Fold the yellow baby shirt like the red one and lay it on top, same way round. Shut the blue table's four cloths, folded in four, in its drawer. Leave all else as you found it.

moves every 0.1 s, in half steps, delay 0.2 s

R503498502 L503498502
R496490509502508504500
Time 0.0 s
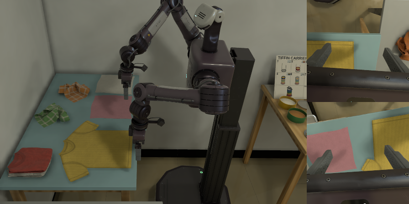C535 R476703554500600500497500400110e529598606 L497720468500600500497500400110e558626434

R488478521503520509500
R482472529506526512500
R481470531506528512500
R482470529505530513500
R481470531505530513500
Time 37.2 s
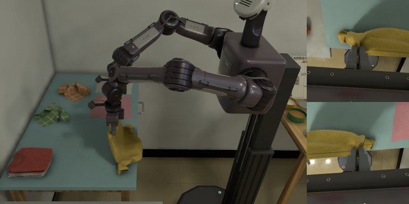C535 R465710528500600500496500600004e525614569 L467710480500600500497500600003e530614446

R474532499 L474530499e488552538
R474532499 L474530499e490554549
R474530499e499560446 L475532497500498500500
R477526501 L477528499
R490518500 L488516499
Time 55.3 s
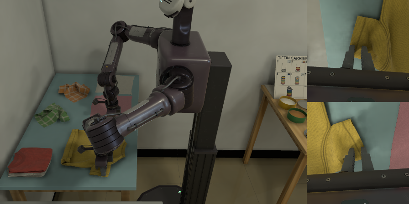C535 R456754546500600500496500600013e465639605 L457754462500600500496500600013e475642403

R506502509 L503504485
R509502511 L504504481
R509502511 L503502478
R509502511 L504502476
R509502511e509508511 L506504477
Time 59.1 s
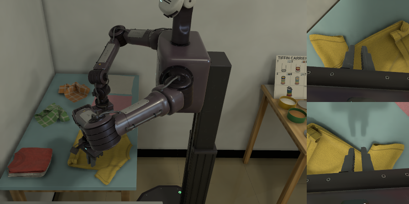C535 R442744534495600498581505558013e463644599 L441744468495600502419495558013e472642406

R479490481499532502500 L482492519502470501500
R478490482499532502500 L482490519502470501500
R478490482499532502500 L481490521502470501500
R479490481499532502500 L479490520501470503500
R479492481498532503500e490500476 L480492518501472503500
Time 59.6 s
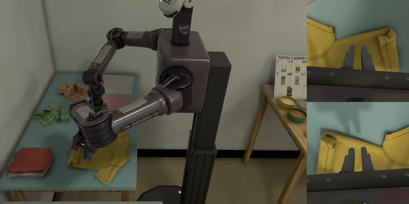C535 R436742529493600499594507533013e460645594 L436742472493600501407493535013e469643411

R478492482498532503500 L480492518502472501500
R478490482499532502500 L482490519502470501500
R481494482499530502500 L483494517502472501500
R490518490499518502500 L490516510502484501500
R499542497 L498542503
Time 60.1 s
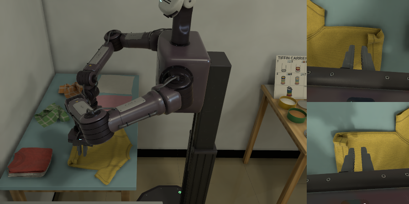C535 R429740523491600500600509500013e458646588 L429740478491600500400491505013e466645416

R503552499 L502552501e496520517
R502548501500500500500 L503548499499500502500
R503528502 L503528499
R502508501 L503508499
hold
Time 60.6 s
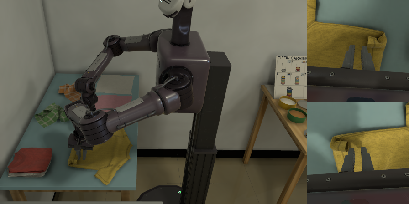C535 R428751523491600501600509497013e458652585 L429751479491600500400491503013e466650419

hold
hold
hold
R500498500
L499500502
R501498498
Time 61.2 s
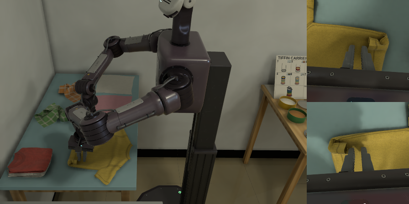C535 R428752523491600500600509497013e458652585 L429751479491600500400491503013e466650419

hold
L503498499
hold
R502500501 L503500499
R502504501 L503504499
R502508501 L503506499
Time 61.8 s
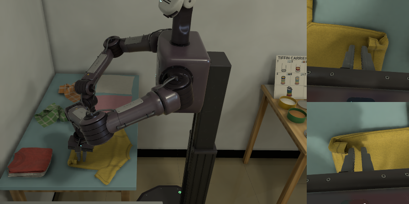C535 R428751522491600500600509497013e458652585 L428752479491600500400491503013e466650420

R502508501 L502508501
R503508499 L502508501
R503508499500500500497 L503508499
R502506501500500500508 L500506500500500500508
R497504501 L497504501
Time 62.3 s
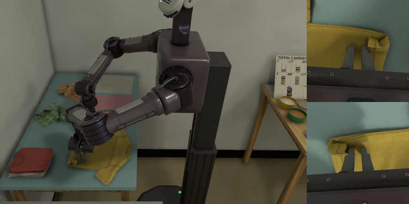C535 R428754522491600500600509497013e458653584 L428754479491600500400491503014e466651420

R492504502500500500517 L493504500500500500516
R489504502499500497500 L488504499501500498500
R493504500501500496516 L490504500501500496522
R494504501499500497500 L494506501
R494504501499500497509 L496506499499500497509
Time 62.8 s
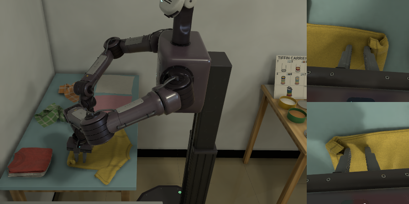C535 R425754522493600500600507497038e458653583 L426754479493600501400493503039e465651422

R492504502 L493504500
R492504502501500498509 L493504500499500497509
R490504500 L490504500
R492504502500500500509 L492504502500500500508
R492504502500500500500 L490504500
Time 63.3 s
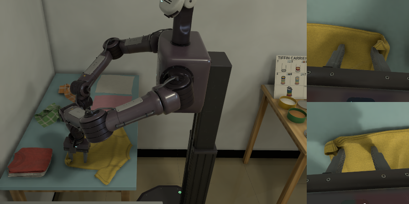C535 R423754523496600500600504497057e457653581 L424754479496600500400496503057e464651424

R492504502500500500509 L493504500500500500509
R489504502500500500500 L490504500
R492504502500500500508 L493504500500500500509
R492502502 L490504500
R492502502500500500509 L491504499499500502509
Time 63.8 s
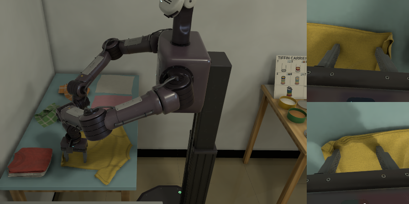C535 R420754523497600500600503497081e457653579 L421754479497600500400497503081e463651426

R490504500 L490504500
R493502500501500503509 L493504500499500502509
R490502500501500503500 L490504500
R492504502500500500509 L491504499502500501509
R489502502 L490504500
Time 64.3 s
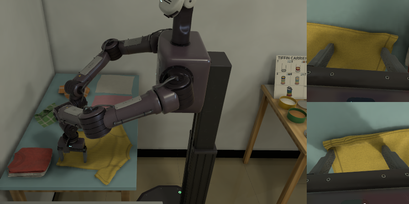C535 R418754523498600500600502497101e457653578 L418754479498600500400498503102e462651429

R494502501 L493504500
R497502501
hold
hold
R500474500e497478505 L500474500
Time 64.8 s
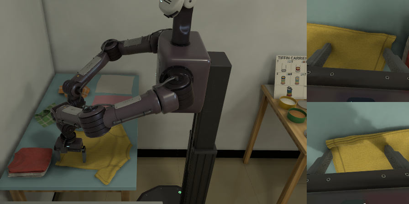C535 R416754523499600500600501497110e456653577 L416754479499600500400499503110e462651430

R503448502498500503490e495468518 L504450498501500503490
R522452510489500502489 L520454489513500502489
R543472522478500500478 L542476478527500499478
R549478524473500501500 L550484474532500500500
R550480522473498501467 L550486474533500498468
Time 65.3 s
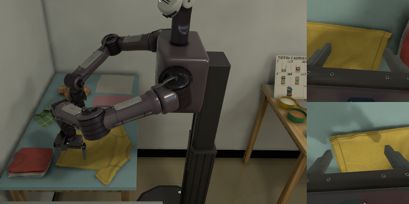C535 R420745525498600492600502497110e459648589 L420746476498599510400498503109e466648417

R549482524473498501500 L547486474533502498500
R545482523471500500482 L544488475533502498486e558498433
R546482525472500498500 L545486473533500498500
R546482525472500498489 L547486474533500498489
R548482526471500500500 L548486472533500498500
